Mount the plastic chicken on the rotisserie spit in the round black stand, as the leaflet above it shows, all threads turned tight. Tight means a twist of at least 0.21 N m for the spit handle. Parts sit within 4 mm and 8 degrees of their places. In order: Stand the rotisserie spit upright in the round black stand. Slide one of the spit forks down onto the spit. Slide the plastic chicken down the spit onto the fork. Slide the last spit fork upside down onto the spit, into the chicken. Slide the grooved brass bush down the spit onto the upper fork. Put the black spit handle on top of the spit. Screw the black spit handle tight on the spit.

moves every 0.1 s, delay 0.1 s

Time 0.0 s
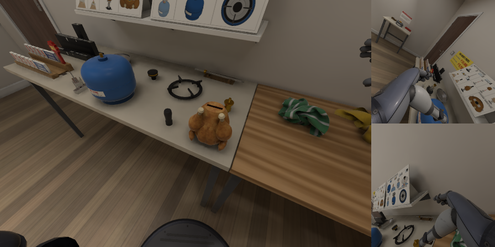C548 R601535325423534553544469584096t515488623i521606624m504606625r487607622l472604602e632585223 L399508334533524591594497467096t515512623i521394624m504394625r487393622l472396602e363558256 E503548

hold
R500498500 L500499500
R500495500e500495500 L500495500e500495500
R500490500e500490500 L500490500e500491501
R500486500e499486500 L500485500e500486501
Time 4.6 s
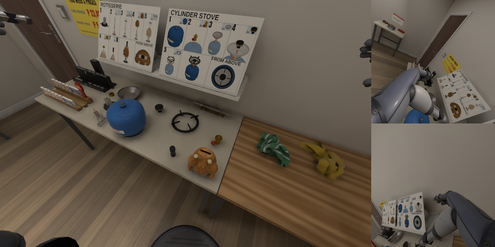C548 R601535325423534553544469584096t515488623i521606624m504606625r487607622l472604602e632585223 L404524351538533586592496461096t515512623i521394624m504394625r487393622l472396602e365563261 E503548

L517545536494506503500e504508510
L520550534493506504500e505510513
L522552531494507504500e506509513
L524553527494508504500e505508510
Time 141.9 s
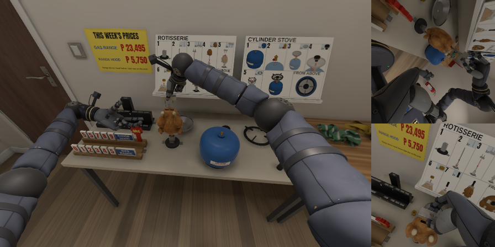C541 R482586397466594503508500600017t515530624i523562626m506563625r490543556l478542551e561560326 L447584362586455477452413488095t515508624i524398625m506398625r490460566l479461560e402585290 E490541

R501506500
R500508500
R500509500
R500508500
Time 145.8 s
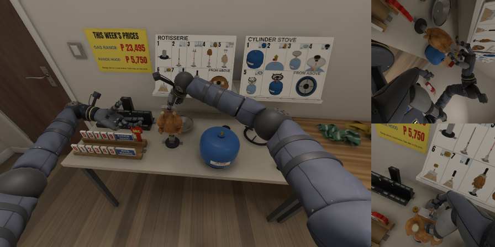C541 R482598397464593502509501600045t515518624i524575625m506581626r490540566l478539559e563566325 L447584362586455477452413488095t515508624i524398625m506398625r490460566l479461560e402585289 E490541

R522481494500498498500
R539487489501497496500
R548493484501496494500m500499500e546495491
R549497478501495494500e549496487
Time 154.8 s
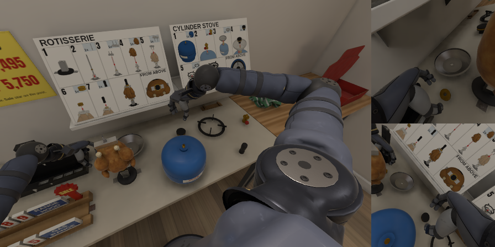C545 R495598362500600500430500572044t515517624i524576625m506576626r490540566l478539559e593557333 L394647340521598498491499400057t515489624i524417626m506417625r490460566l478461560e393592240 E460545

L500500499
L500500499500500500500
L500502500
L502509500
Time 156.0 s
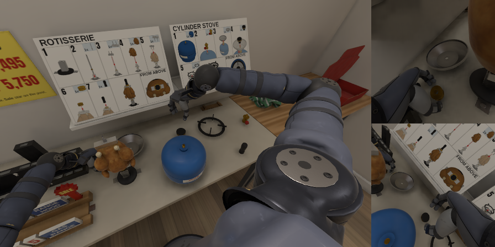C545 R495598362500600500430500572044t515517624i524576625m506576626r490540566l478539559e593557333 L398662341521598498491500400049t515484624i524421625m506420625r490460566l479461560e399598242 E460545

Lt500502500i501500500r500500501l500500501
L500501499i500498501m500499501r500500501l500500501
Lt500497500i500504500m500503500
Lt500496501i500505500m500504501
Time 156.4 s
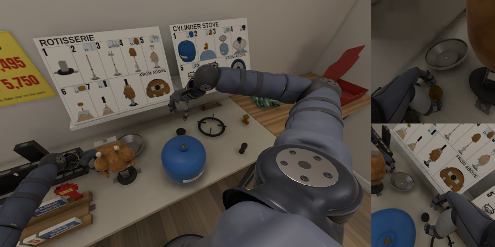C545 R495598362499600500430500572044t515517624i524576625m506576626r490540566l478539559e593557333 L399662341521598498491500400047t515484624i524421626m506422625r490460566l479461560e399598242 E460545

Li500506499m500505500
Lt500496500i500505500m500505500
Lt500495500i500505500m500505500
Lt500498499i500504500m500505500
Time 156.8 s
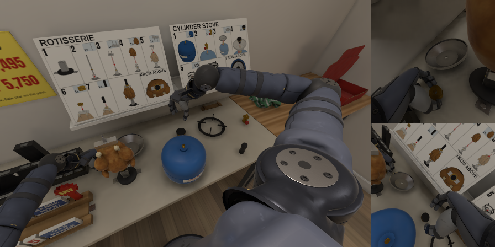C545 R495598362500600500430500572044t515517624i524576625m506576626r490540566l478539559e593557333 L399662341521598498490500400036t515479625i524429625m506427625r490460566l478461559e399598242 E460545

Lt500501500i500501500m500504500
Lm500505500
Lt500499500m500499500
Lt500492498i499504499m500502499r500500499
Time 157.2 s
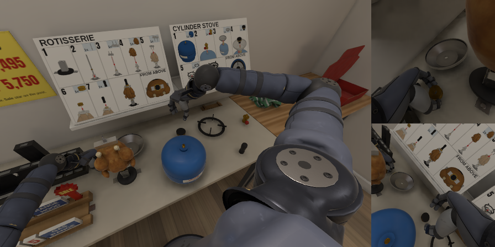C545 R495598362500600500430500572044t515517624i524576625m506576626r490540566l478539559e593557333 L399662341521598498490500400034t515480625i524430625m506431625r490460566l478461559e399598242 E460545

Lt501485497i499507499m500504499r500500497l501500497
Lt501482496i499509498m500507498
Lr500500497
Li499509498m499509498r500500497l501500498
Ll501500498
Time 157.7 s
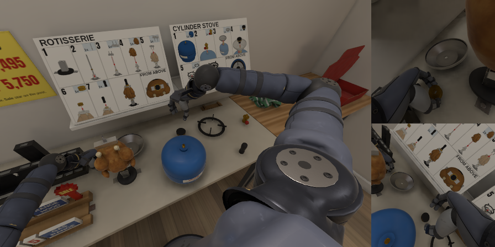C545 R495598362500600500430500572044t515517624i524576625m506576626r490540566l478539559e593557333 L399662341521598498490500400031t515476624i524431625m507430625r490460563l479461557e399598242 E460545

Lr500500497l500500498
Lm500508498r500500497l500500498
R499500499499500501500 L500499499
R493500495495500505500 L500491496500500500500r500499498l500499498
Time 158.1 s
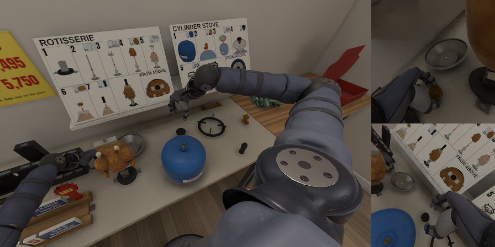C545 R495598362499600500430500571044t515517624i524576625m506576626r490540566l478539559e593557333 L399662341521598498490500400030t515477624i524432625m506431625r490460559l479461554e399598242 E460545

R487500490491500509500 L502480492501500499500
R484500486489500511500 L502466487503500499500
R484500484488500512500 L503456482503500499500r499499498l500499499e475490470
R483501484487500513500 L504451479503500499500e475485471
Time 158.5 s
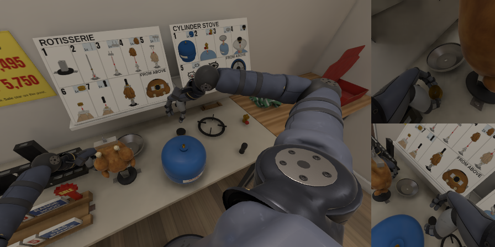C545 R489598356486598487430500572044t515517624i524576625m506576626r490540566l478539559e593557333 L400652336521598501491503400030t515477624i524432625m506431625r490459558l479460552e391596232 E460545

R483502485487500513500 L505450480502499499500
R483502486487500513500 L506449483r500498499l500499499
R483502486488500513500 L506449486501499500500
R485501488489500511500 L506448489
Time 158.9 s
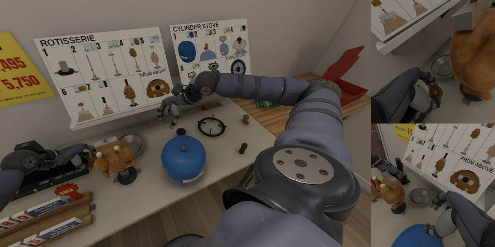C545 R481599350468589469430500571044t515517624i524576625m506576626r490540566l478539559e593559333 L402631328522598504492506400030t515477624i524432625m506431625r490458556l478458551e383590223 E460545

R489500490491500508500 L507447491500499499500
R494500495495500505500 L510447496499500499500
L514449500e494476511
R501500500 L519450504498501500500e497475518
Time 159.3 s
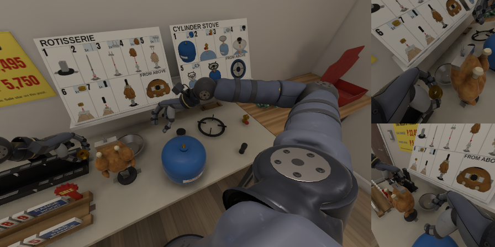C545 R476599346459582459430500571044t515517624i524576625m506576626r490540566l478539559e593559333 L405609326522597504493506400030t515477624i524432625m506431625r490457556l478458551e380581224 E460545

L523453506497501500500e500475522
L527458507497501500500
L529465505497501501500
L524475504498501501500
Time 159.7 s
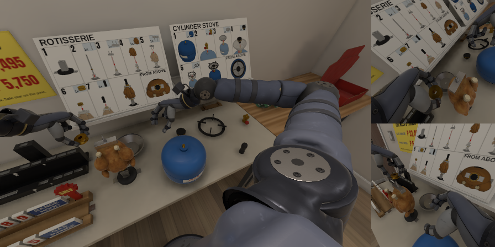C545 R477598346459582460430500571044t515517624i524576625m506576626r490540566l478539559e593559333 L416589327521598500491502400030t515477624i524432625m506431625r490457556l478458551e381570233 E460545

L516484502
L507492501499500500500
L502497500
hold
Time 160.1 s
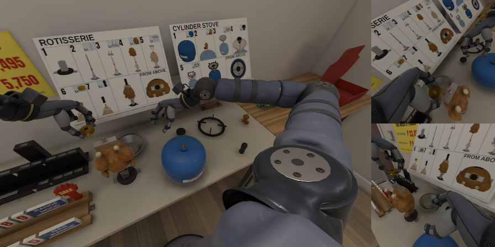C545 R477598346459582460430500571044t515517624i524576625m506576626r490540566l478539559e593559333 L422583328520598498491500400030t515477624i524432625m506431625r490457556l478458551e382568237 E460545

hold
L510500499501500501500
L521501499502500502500
L523501499502501502500
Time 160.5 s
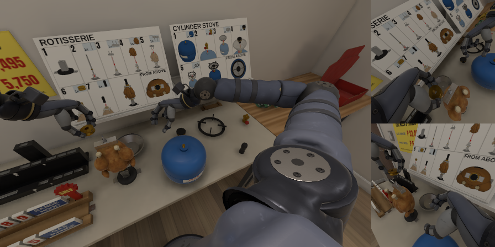C545 R477598346459582460430500571044t515517624i524576625m506576626r490540566l478539559e593559333 L425583328520598499491501400030t515477624i524432625m506431625r490457556l478458551e382568237 E460545

L518501498501500502500
L510504499
L504507500
L500509500
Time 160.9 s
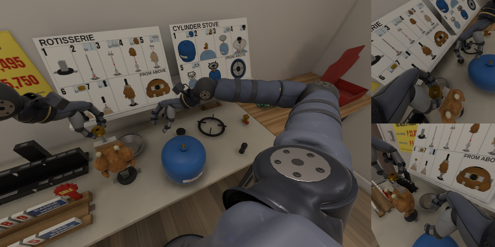C545 R477598346459582460430500571044t515517624i524576625m506576626r490540566l478539559e593559333 L431585328517598500491502400030t515477624i524432625m506431625r490457556l478458551e383569239 E460545

L500510499
L500511499
L500511500
L500511500
